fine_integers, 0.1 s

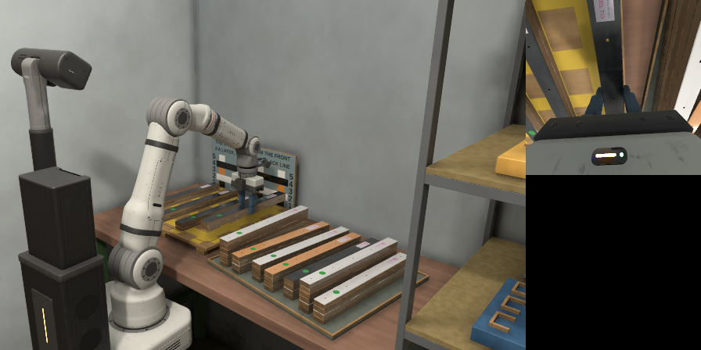R 540 -11 94, -1 0 -100, -11 -99 0, 34. Base. Camera -692 -918 694, 79 54 -30, 57 -82 2
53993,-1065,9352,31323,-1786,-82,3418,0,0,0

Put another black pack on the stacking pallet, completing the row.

54767,1582,6728,31334,-1652,-71,114,-24,0,0
